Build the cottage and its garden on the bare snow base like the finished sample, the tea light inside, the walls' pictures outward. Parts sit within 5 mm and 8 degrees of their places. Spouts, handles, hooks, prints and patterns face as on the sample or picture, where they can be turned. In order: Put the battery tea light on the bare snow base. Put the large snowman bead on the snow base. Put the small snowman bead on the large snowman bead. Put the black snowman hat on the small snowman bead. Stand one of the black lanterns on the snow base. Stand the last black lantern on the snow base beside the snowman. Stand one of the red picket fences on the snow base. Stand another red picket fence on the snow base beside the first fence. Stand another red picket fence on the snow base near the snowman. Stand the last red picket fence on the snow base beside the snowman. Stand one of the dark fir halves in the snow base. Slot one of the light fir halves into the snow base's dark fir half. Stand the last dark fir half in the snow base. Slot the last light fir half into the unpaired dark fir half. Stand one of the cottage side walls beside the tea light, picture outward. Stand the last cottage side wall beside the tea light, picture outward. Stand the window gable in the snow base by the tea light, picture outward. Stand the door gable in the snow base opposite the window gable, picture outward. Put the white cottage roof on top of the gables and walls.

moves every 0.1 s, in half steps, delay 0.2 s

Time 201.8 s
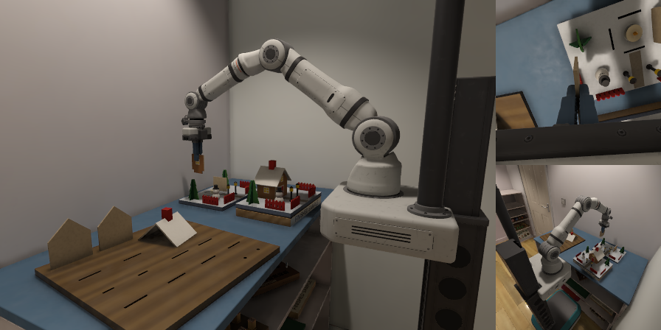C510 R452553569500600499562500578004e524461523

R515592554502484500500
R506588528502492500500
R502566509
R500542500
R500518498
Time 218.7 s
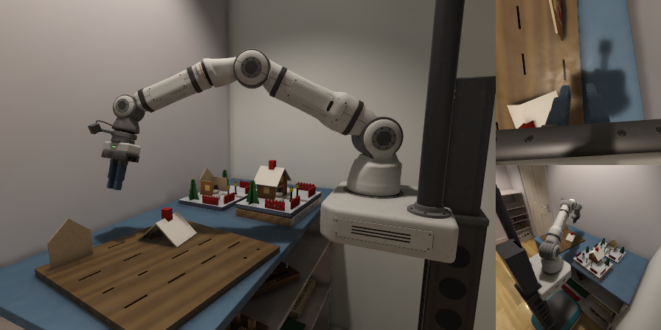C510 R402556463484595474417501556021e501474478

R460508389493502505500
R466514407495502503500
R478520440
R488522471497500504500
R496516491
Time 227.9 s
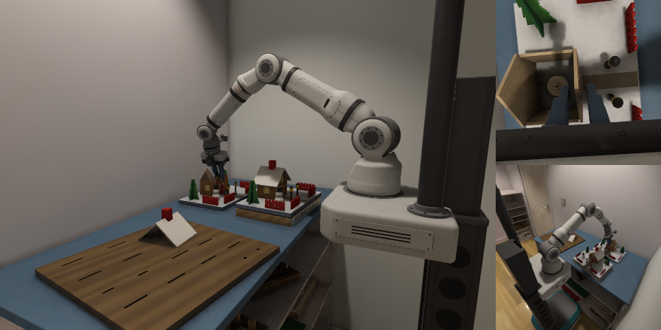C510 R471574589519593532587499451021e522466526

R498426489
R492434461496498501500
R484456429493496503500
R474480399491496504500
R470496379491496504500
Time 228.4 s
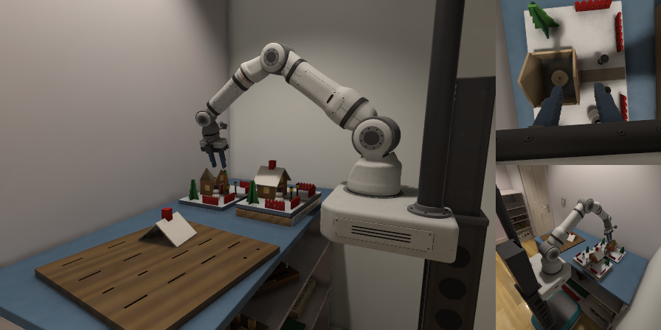C510 R469560581517594530588499452041e526456520

R468506371489496506500
R468508369489496506500
R468506369489496506500
R468506369487496505500
R468506369487496505500
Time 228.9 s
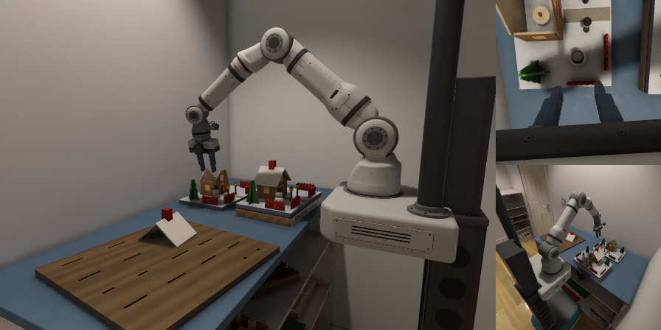C510 R460560548512597523590500456041e524450505

R470506369487494505500
R470506369489494506500
R468506369489496506500
R468506369487496503500
R468506369487496503500
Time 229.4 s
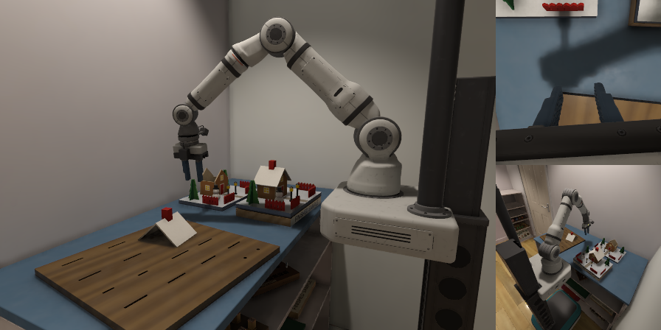C510 R452562514506599513591500460041e522448491

R468506369487496505500
R470506371487496505500
R473512386489496504500
R477518405491496504500
R485522437493498503500
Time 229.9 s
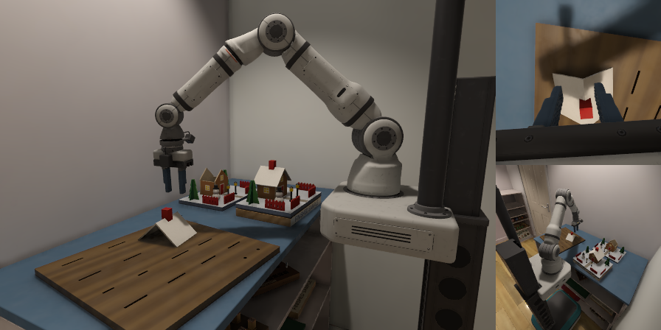C510 R444564481502600503593499463041e518450478

R492522470
R498516491
hold
hold
hold
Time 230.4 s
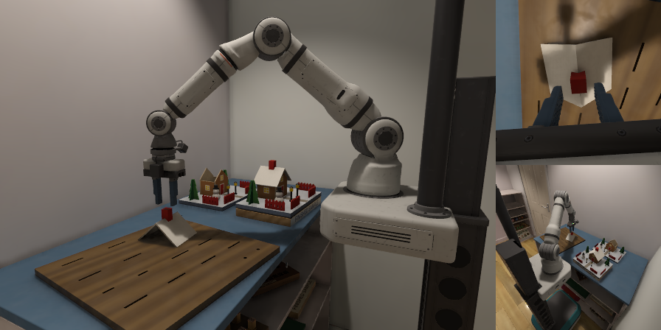C510 R441568472501600500593499464041e515453474

hold
hold
R500510500
R500522500
R500534500
R500538500
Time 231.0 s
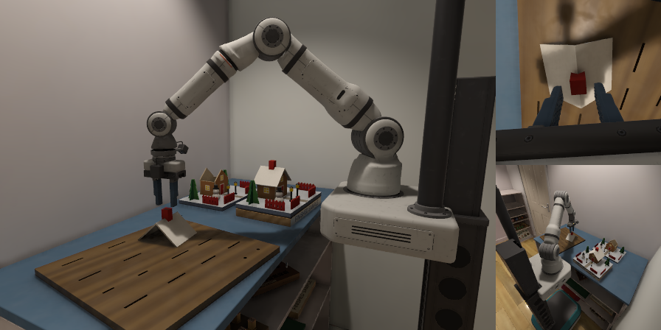C510 R441570472501600500593499464041e514455475

R502530500
R500516500
R500504500
hold
R502500500500500500460
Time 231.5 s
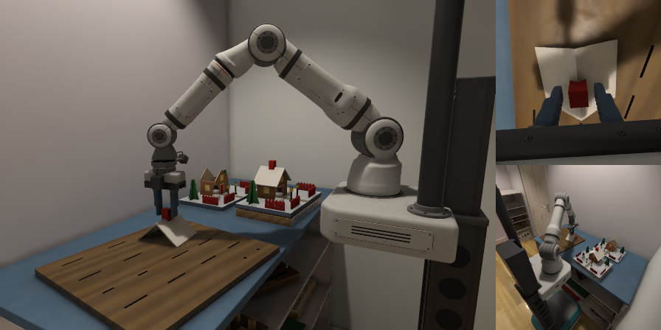C510 R441577472501600500593499464041e512458474

R500500500
hold
hold
hold
hold
hold
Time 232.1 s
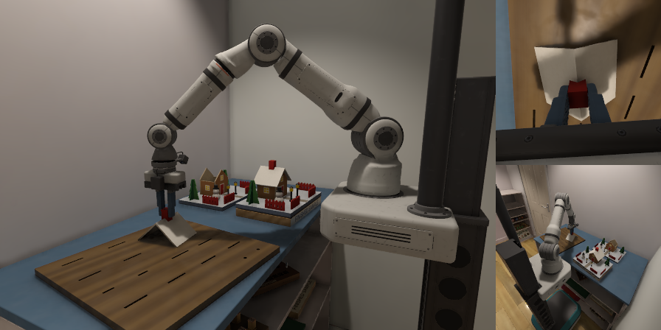C510 R441577472501600500593499464022e512458474

hold
R502486500
R501472504
R505456526500492500500
R509446553500482500500
R514448587500472500500
R518456610500464500500
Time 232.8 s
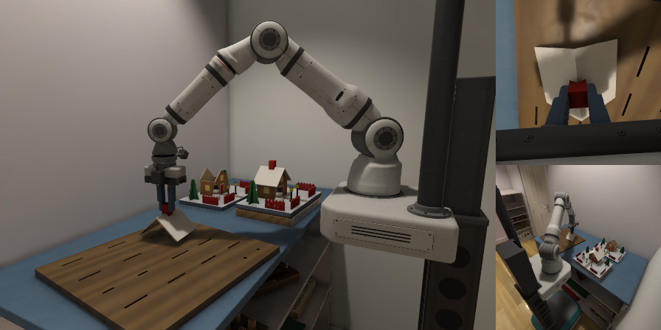C510 R442570476501600500595499468021e516453477

R520462621500460500500
R520464621500460500500
R520466621500460500500
R520466621502460500500
R520466621502460500500
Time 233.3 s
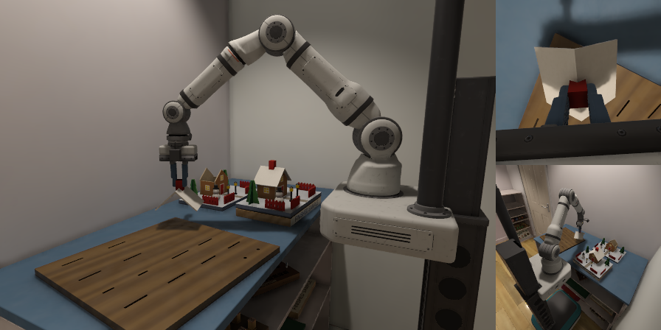C510 R447559504501600499600499500021e523447492

R520466621502460500500
R520466621500460498500
R520466621500460498500
R520466621500458500500
R521466621502458500500
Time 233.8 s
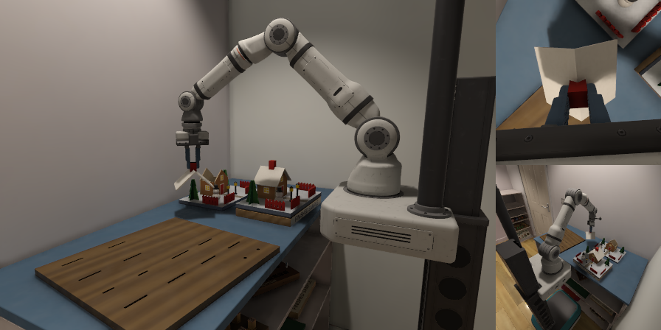C510 R452551536501600499593499536021e527447506

R521468621502460500500
R519472623502460500500
R519480623500458500500
R519490623500458500500
R520510617500460500500
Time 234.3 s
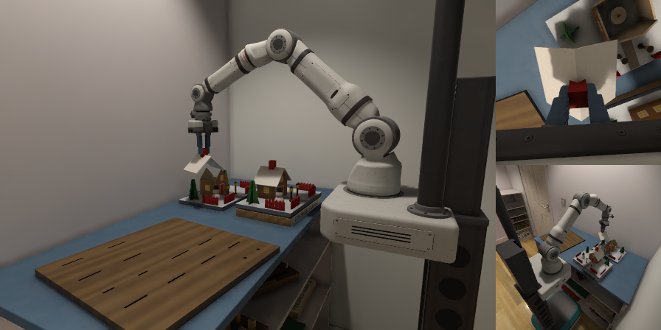C510 R458543568500600499574500568021e530453521

R518530606502464500500
R513554576502476500500
R505568544502486500500
R501558516
R499538504
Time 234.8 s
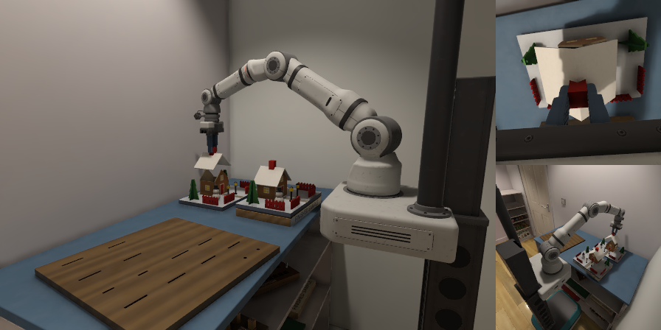C510 R462550594500600499551501586021e528467535

R500516498500500500500
hold
hold
hold
R502506500
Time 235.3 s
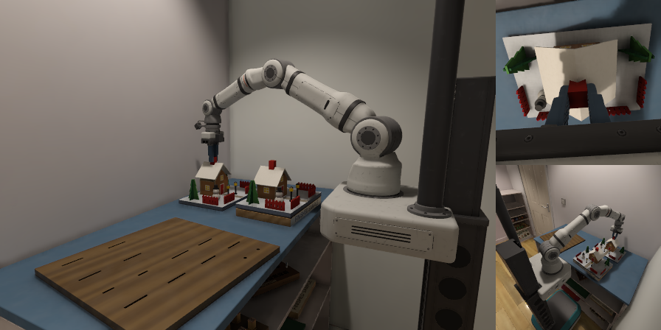C510 R462557595500600499549500587021e527469536

R502512500
R502514500
R500510500
R500510500
R500512500
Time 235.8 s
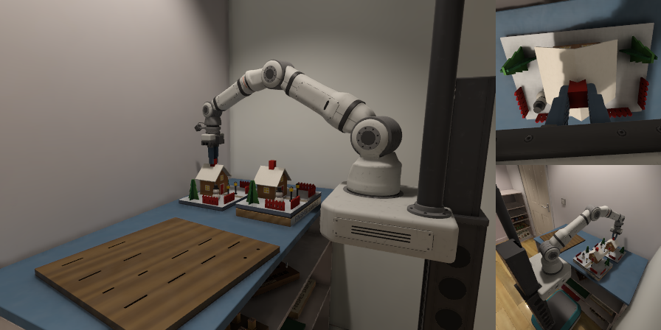C510 R462560595501600499549500587021e527470536

R500514500
R500512500
R500506498
hold
hold
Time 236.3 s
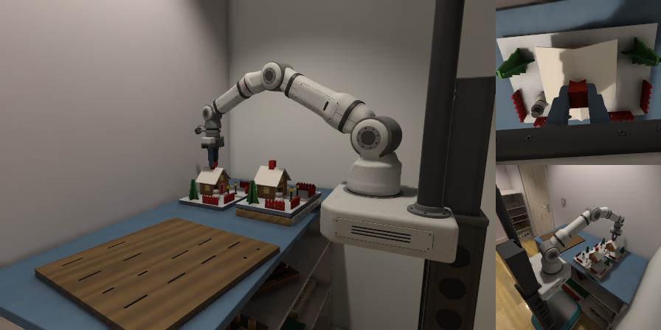C510 R462563595500600499549500587021e526471537

R500500500
R500500500500500500519
hold
hold
hold
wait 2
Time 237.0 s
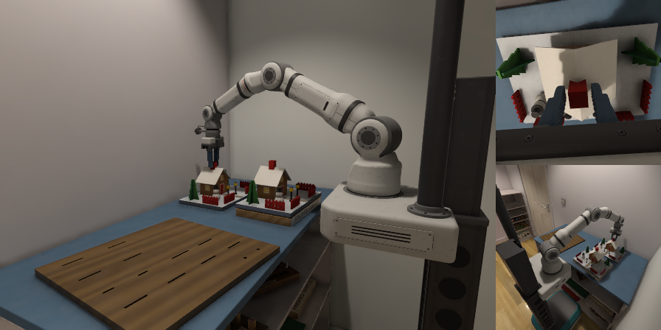C510 R462563595501600499549500587040e526471537

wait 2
R502490500
R502478498
R503458496
R508442491
R525436477
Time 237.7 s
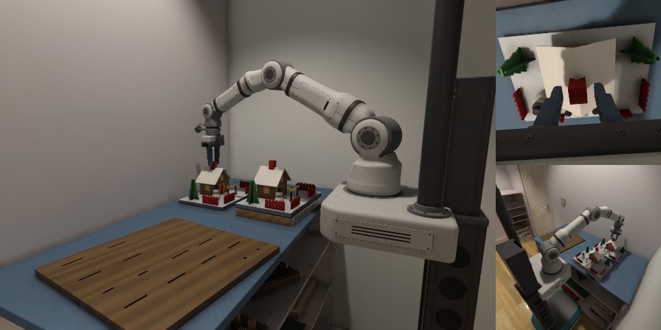C510 R463559595501600499549500587040e527469536

R545438460
R553450454
R548464459
R533480470
R520488482
